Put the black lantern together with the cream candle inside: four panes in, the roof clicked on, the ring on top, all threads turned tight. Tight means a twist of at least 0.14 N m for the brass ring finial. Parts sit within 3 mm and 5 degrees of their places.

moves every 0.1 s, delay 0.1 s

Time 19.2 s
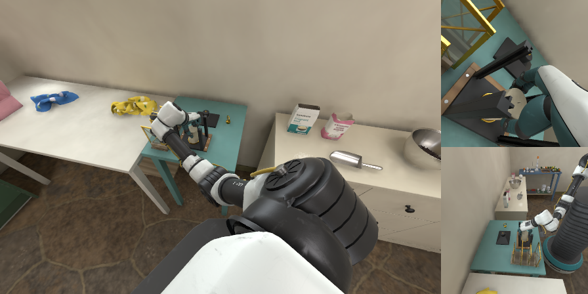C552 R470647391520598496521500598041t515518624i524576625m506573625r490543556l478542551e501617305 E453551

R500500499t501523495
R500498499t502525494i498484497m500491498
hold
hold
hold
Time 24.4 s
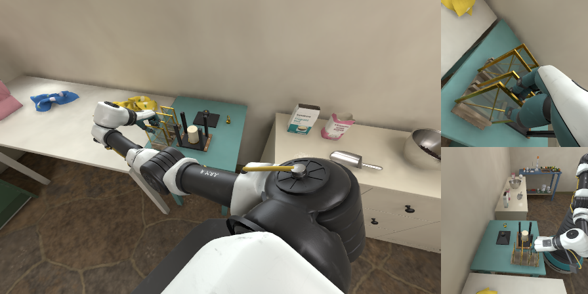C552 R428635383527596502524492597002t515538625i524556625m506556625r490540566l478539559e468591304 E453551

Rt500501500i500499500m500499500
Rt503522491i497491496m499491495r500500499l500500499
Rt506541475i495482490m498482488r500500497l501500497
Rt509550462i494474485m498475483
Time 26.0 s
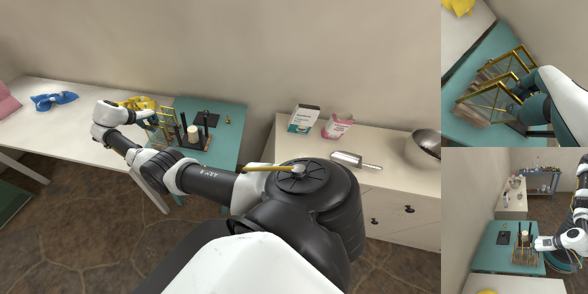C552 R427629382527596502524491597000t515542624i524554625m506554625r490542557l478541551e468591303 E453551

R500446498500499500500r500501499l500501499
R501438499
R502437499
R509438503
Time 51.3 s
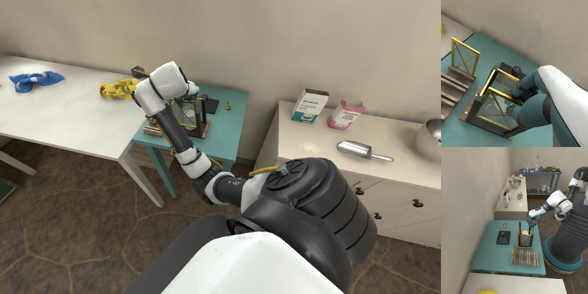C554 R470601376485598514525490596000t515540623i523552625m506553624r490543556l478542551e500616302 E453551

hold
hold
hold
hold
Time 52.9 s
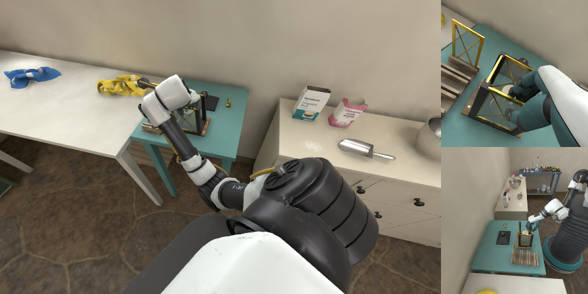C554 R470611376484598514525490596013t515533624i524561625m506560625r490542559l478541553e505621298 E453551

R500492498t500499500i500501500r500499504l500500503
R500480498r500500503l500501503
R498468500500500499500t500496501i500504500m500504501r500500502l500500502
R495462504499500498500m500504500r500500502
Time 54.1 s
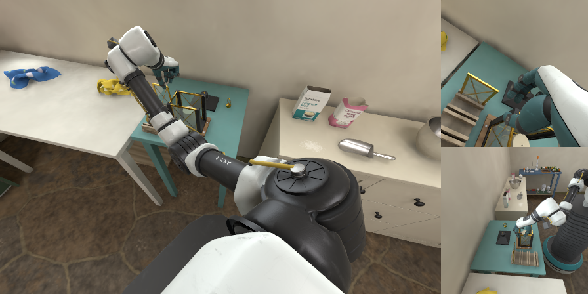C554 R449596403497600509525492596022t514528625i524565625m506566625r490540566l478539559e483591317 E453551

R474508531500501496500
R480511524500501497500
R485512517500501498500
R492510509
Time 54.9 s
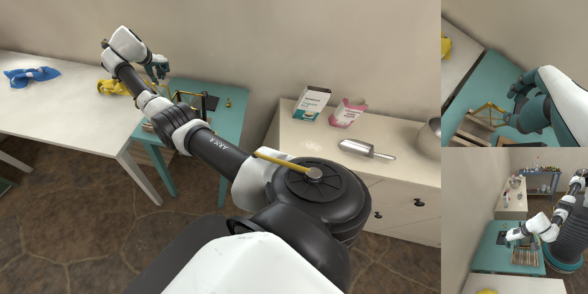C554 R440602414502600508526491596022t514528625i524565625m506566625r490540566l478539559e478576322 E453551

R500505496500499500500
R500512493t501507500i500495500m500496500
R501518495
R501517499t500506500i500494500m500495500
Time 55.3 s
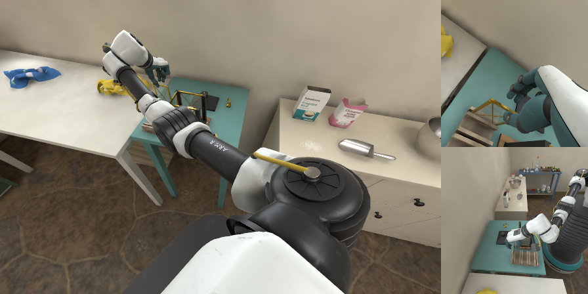C554 R440607413502600508525492596013t515534625i524561626m506562625r490540566l478539559e479579321 E453551

R501515502t500506499i500494499m500495500
R501512501t500506500i500494500m500495500
R501506500i500495500m500495500
Rt500504500i500495500m500495500
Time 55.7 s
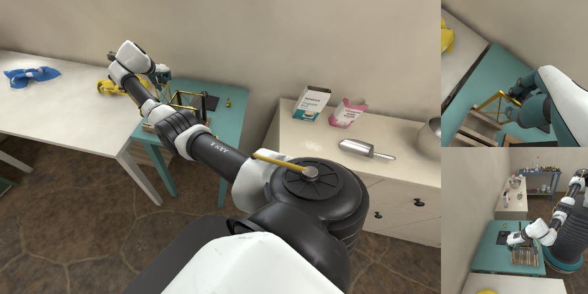C554 R441612414502600508525492596002t515539625i524555626m506556625r490540566l478539559e479580321 E453551

Rt500500499i500500499m500495500
Rt500504499i499498500m500499500
Rt502525490i497489496m499492495r500500498l501500499
Rt506543475i495479490m498483488r500500497l501500497
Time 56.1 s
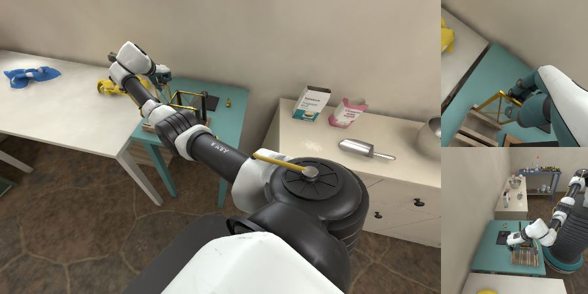C554 R441612414502600508525492596000t515541624i524554626m506555625r490540565l479539559e479580321 E453551

R500498499t509552461i493472483m498475482r500500497
Rt509550463r500500497l501500497
Rm497475483r500500497
Rr500500497l500500498
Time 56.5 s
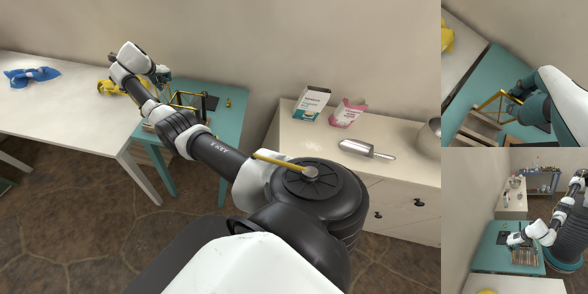C554 R441612414502600508525492596000t515542624i524554625m506555625r490540562l479539556e479580321 E453551

R500491498r500500497l500500498
R500480498
R500469498500497500500r500501497l500501498
R500463498500494500500
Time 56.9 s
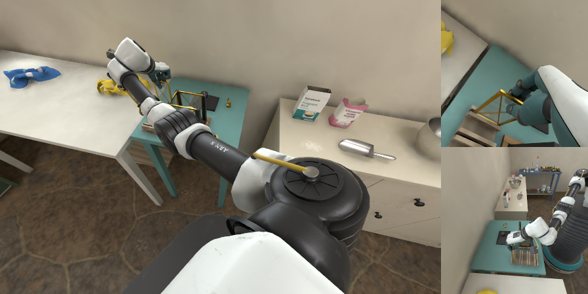C554 R441605414502600508523492597000t515542624i524554625m506555625r490540558l479540553e479578321 E453551

R501460498500489500500
R501459498501485500500r500501499l500501499
R502460498500482500500
R502460497500481500500
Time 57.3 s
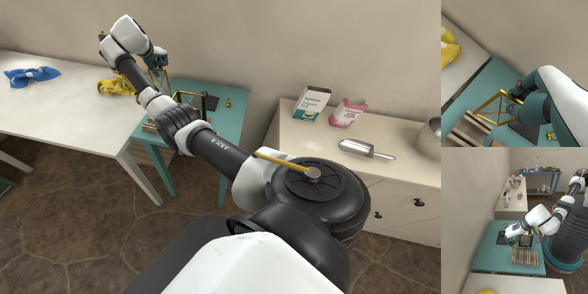C554 R441592414500600509506491599000t515542624i524554625m506555625r490541557l478541552e480577323 E453551

R505460496500480500500r499501499l500501499
R508461493501479500500
R514464489501479500500
R519467486500480500500r500502499
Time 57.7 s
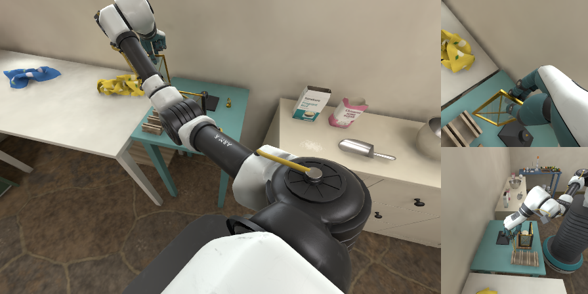C554 R443578412498600509480491597000t515542624i524554625m506555625r490542556l478542551e483576326 E453551

R524473483500480500500
R527479481500479500500
R530485480500479500500
R532489479499480500500
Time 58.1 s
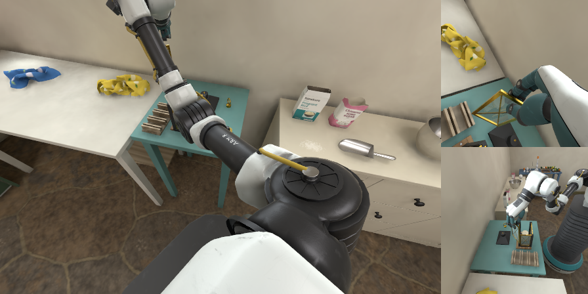C554 R455569405495600509451490586000t515542624i524554625m506555625r490543556l478542551e492580331 E453551

R533494478499480500500
R532498478499480500500
R532499478500479500500
R532499478500480500500
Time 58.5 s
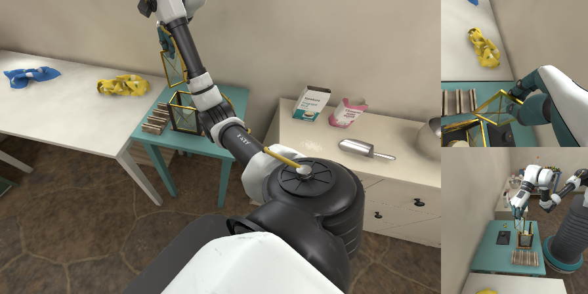C554 R467569397493599508429490570000t515542624i524554625m506555625r490543556l478542551e510586336 E453551

R533500478499480500500
R532500479499480501500
R530501480499479501500
R527501481499479501500
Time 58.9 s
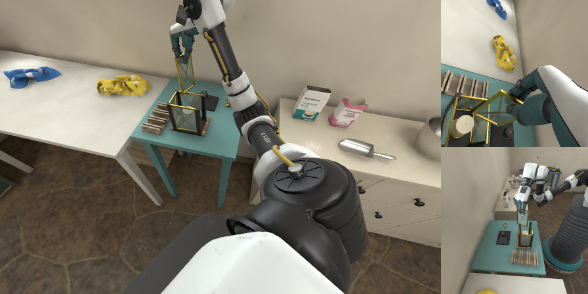C554 R477569390492599506414490551000t515542624i524554625m506555625r490543556l478542551e537585340 E453551

R524502483498481501500
R520502486498482501500
R515504489499485501500
R510506492499489501500
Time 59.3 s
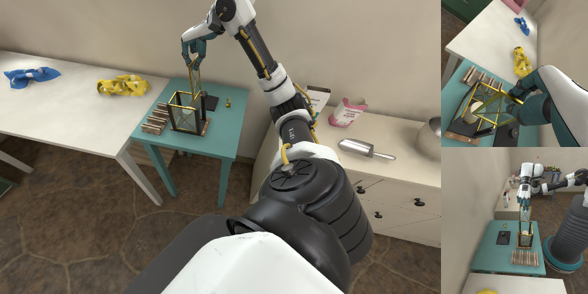C554 R486572384490599503404490526000t515542624i524554625m506555625r490543556l478542551e560576338 E453551

R506506495499494500500
hold
Rt509548464i493472483
hold
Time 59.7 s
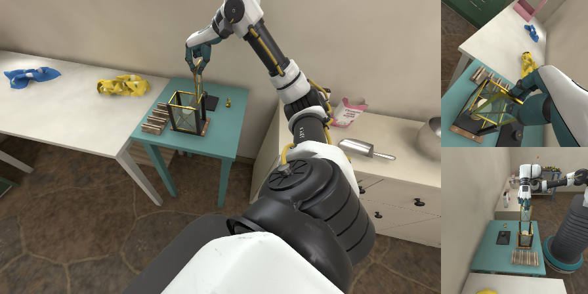C554 R487573383491600502403490523000t515542624i524554625m506555625r490543556l478542551e565573337 E453551

hold
R501499499500501501500
R502501498
R503502498500502501500
R502502498501501501500
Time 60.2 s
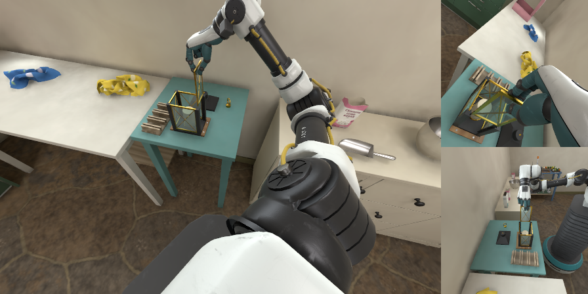C554 R487574383490599501403490524000t515542624i524554625m506555625r490543556l478542551e568571336 E453551

R500502498
R499503498
R499504499
R500505499
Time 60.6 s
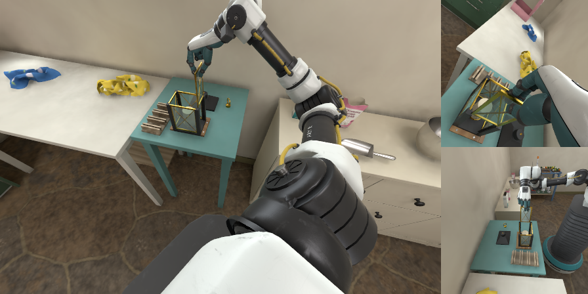C554 R487576383489599502404489524000t515542624i524554625m506555625r490543556l478542551e571569335 E453551

R500504499
hold
hold
hold
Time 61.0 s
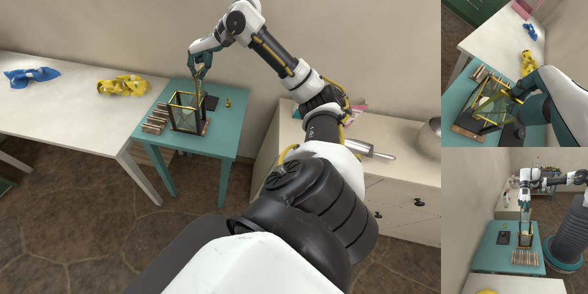C554 R488578383489599502404489524000t515542624i524554625m506555625r490543556l478542551e573568334 E453551

hold
R499499499
R500506498
R500516498
R500526498
R499532498t509548465i493471482
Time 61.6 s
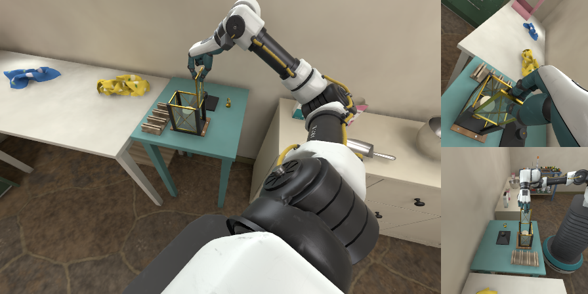C554 R488584383489599502404489524000t515542624i524554625m506555625r490543556l478542551e577566333 E453551

R499536499
R499536499
R499535499
R499533499
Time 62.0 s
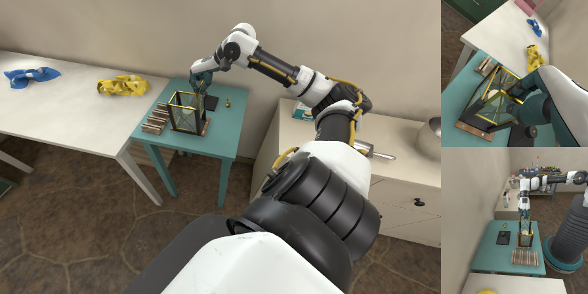C554 R488598383489599502404489524000t515542624i524554625m506555625r490543556l478542551e580565330 E453551

R500530499
R499525498t507539477i495477488m498480488
R500518498t502514495i498492497m499493497
R499512498t500499500i500501500m500501500
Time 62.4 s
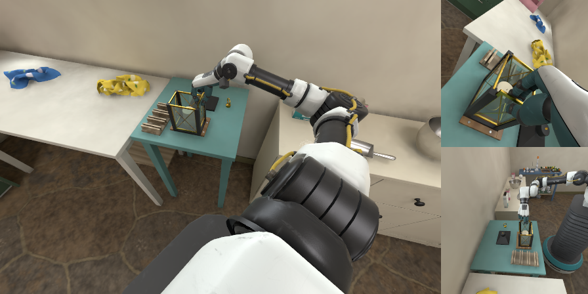C554 R487608383489599502404489524000t515542624i523554625m506555625r490543556l478542551e580572329 E453551

Rt500497500i500503500m500503500
Rt500496499i500505499m500504499
R500499499t500491499i500508499m500508499r500498504l500498504
Rt500492500i500506500m500506500r500499503l500499503
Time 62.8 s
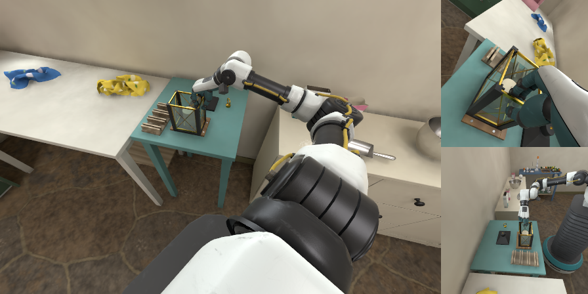C554 R487611383489599502404489525008t515537624i523560625m506560624r490543557l478541552e579573328 E453551

Rt500495501i500502501m500501501r500498507l501498506
Rr500499504l501500503
Rr500500504l500500503
R499498499r500500502l500500502
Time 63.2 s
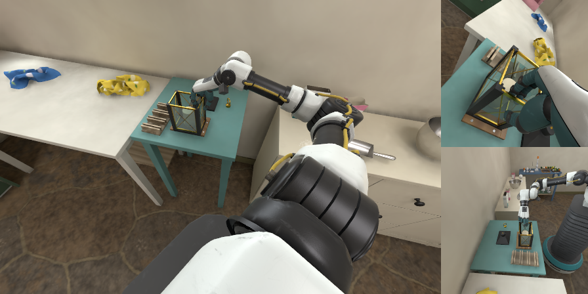C554 R488611383489599502404489525015t515531624i523562626m506561625r490541563l478540557e579573328 E453551

R498498500t500501500r500500502
hold
Rr500499501l501500501
Rr500499501
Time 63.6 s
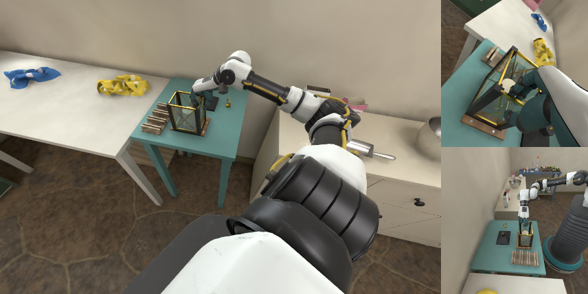C554 R487611383489599502404489525014t515532624i523562626m506561625r490541565l478540558e578575328 E453551

Rr500499501
R500492498r500500501l500499501
R500481498
R500469501500501500500t500489500i501511500m500512500
R499463504500503499500t500482500i501518500m500518500
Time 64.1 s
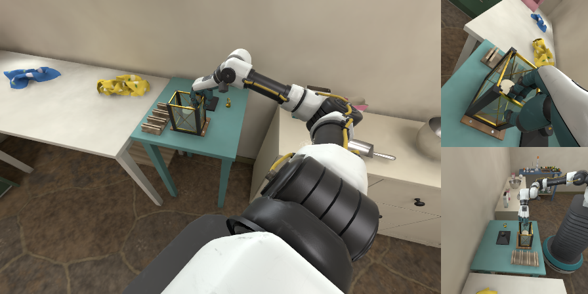C554 R487607383489599502404489525015t515532625i523562626m506561625r490540566l479539560e579570329 E453551

R499466514500507499500
R499476527500510498500
R499488540499511498500
R498499550499512497500
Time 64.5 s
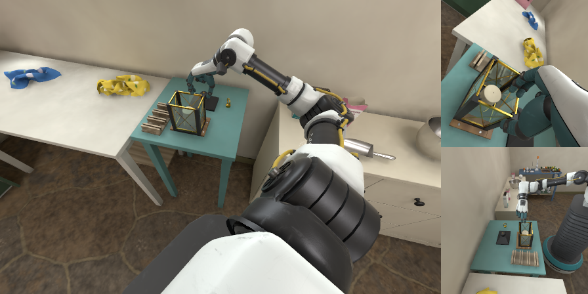C554 R487595393491600503407490535049t515515625i524579626m506579625r490540566l479539560e567581333 E453551

R497507556499513497500
R497513557499513497500
R498519554499513497500
R499526550499513496500
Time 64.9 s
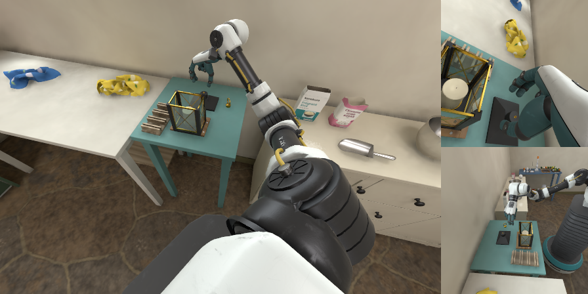C554 R487599412494600502413494549050t515514624i524580626m506579625r490540566l479539560e541588338 E453551

R500533544500513496500
R500538532500513496500
R501539521500512497500
R501534510500510498500
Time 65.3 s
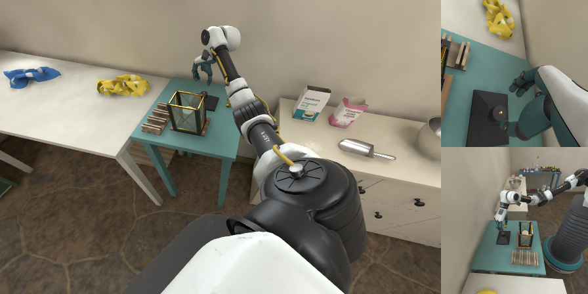C554 R487612427498600500422499563050t515514624i524580626m506579625r490540566l479539560e526585339 E453551

R501526504501507499500
R501514501
hold
hold
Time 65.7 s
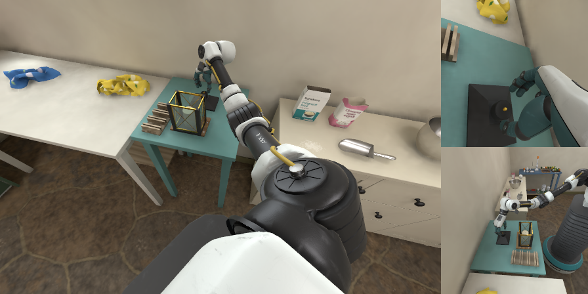C554 R487621430500600500428500569050t515514624i524580626m506579625r490540566l479539560e525587338 E453551

R500498498
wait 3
R501498497
hold
hold
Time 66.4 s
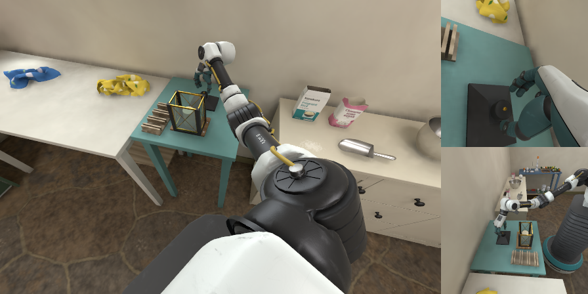C554 R487621430500600500427500569050t515514624i524580626m506579625r490540566l479539560e525588338 E453551

hold
R501505498
R501512498t500507500i499493500m500494500
R500518497t500513500i499487500m500488500
R500517498t500513500i500487500m500488500
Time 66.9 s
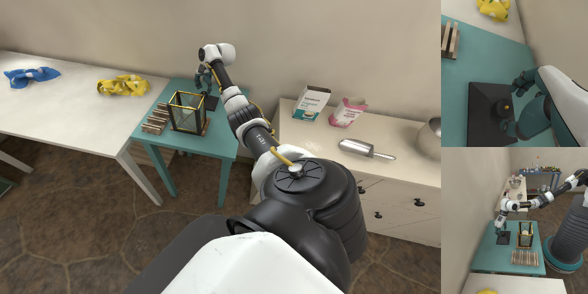C554 R487625430500600500427500569043t515517625i524576626m506576626r490540566l479539560e525589338 E453551

R500515498t500506500i500493500m500494500
R501513498t501510497i499494498m500496498
R500509498t504531489i498483495m499486494r500500497l500501498
Rt507548476i497475490m499477489l501500497
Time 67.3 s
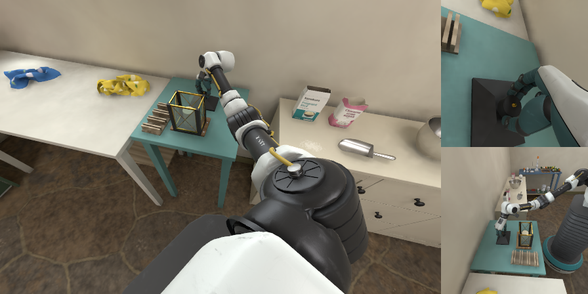C554 R487630430499600501427499569031t514523624i524568626m506569625r490540566l479539560e525590337 E453551

R501503498499500499500t508553471i496472489m499475488r500500497l501501497
Rt508553470i495471488m499474488r500500497l501501497
Rr500500497
Rt509549474i498472489m502476489r500500497l500500498
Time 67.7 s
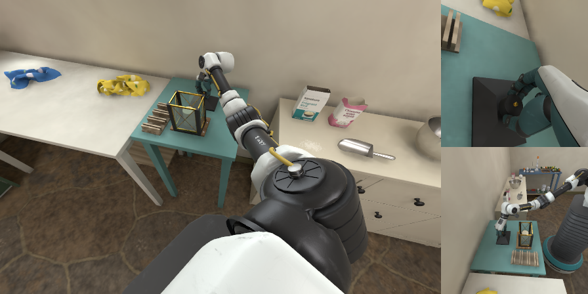C554 R487630430500600500427500568027t512525624i519569625m498566624r490540561l479540555e524589338 E453551

Rt509545478i502474491m507480492r500500497l500500498
Rt508542480i502476491m507482492l500500498
Rt506539483i499478492m505483493r500501497l500501498
R499497496t502533488i496481494m502486495l500501498
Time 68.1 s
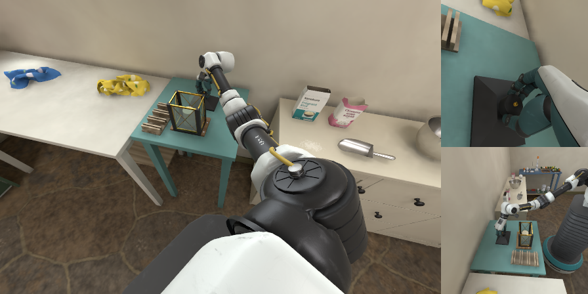C554 R487630430500600500428500569028t516525624i525569625m505567625r490540558l479540553e524589338 E453551

R499486495t501530489i497482495m501487495
R499470496t500529490i497482495m500487495r499501499l500501499
R500451498t501528491i497483495m500488495l500501499
R501441498t501526491i497484495r499501499
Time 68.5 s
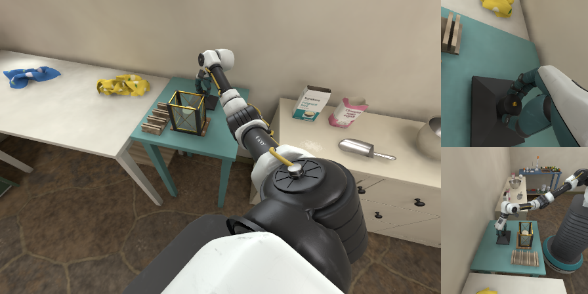C554 R487622429500600500428501569029t514524624i525568626m505568625r490542556l478542551e525587338 E453551

R501437497r500502499
R499437494t503530490i497483495m501487495
R497439489t505538485i496479493m500483493r500501500
R493446479t506541482i496477492m500481492
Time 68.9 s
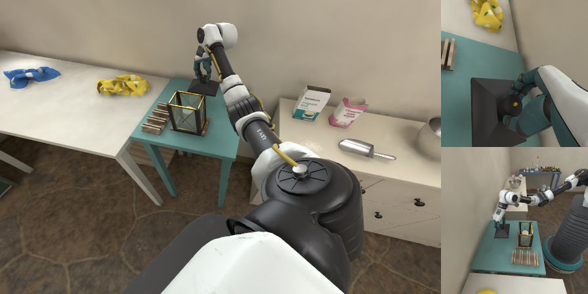C554 R487601428500600500427500569029t514524624i525568626m506568625r490543556l478542551e524580341 E453551

R490455467
R486467455
R483480447
R481491444t505539484m500482492
